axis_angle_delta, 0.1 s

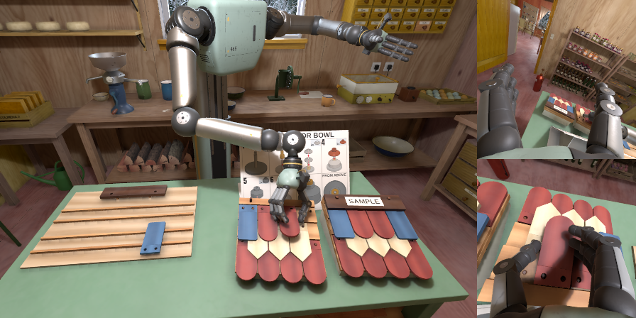R 645 -296 118, 43 -50 -75, -53 -81 24, 45, tips 0 -35 145, 23 28 146, 0 28 146, -23 37 147. L 626 265 542, 84 -54 -7, -50 -81 30, 126, tips 0 76 145, 23 -74 147, 0 -74 147, -23 -74 147. Base. Camera 902 -771 654, -60 59 -54, 70 72 0

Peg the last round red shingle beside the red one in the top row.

right position: 0.0 -0.1 0.4; gripper: 5.3; thumb: 0.0 -0.5 0.0; index: 0.0 0.6 0.0; middle: 0.0 0.6 0.0; ring: 0.0 0.5 0.0
left position: 0.0 0.0 0.0; rotation: 0.58 -0.81 0.01 0.1; index: 0.0 0.0 0.0; middle: 0.0 0.0 0.0; ring: 0.0 0.0 0.0
base: 0.0 0.0 0.0
